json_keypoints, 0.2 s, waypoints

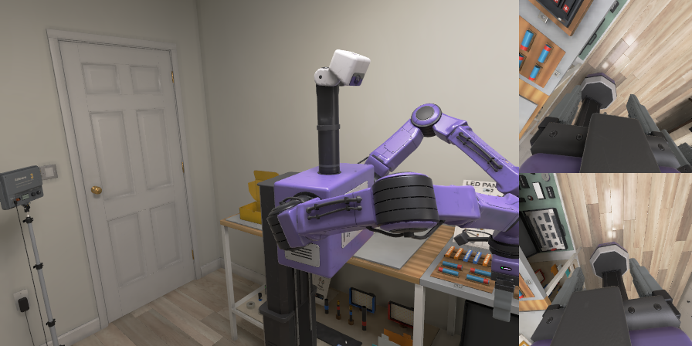R 478 -21 190, 0 0 -100, 0 -100 0, 84. L 492 215 207, 0 0 -100, 43 -90 0, 84. Base. Camera 463 -854 655, -61 77 -20, 79 61 -6
{"right": {"points": [478.3, -20.9, 310.2, 477.8, 31.4, 190.2, 478.0, -72.9, 190.1]}, "left": {"points": [492.0, 214.8, 327.0, 514.4, 167.4, 207.0, 469.8, 261.8, 206.9]}, "base": [0.0, 0.0, 0.000]}

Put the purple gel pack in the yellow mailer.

{"right": {"points": [476.7, -19.3, 310.2, 476.4, 32.7, 190.2, 476.6, -71.6, 190.3]}, "left": {"points": [490.8, 216.6, 327.0, 513.4, 169.1, 207.2, 468.8, 263.5, 206.8]}, "base": [7.7, 0.4, 0.109]}
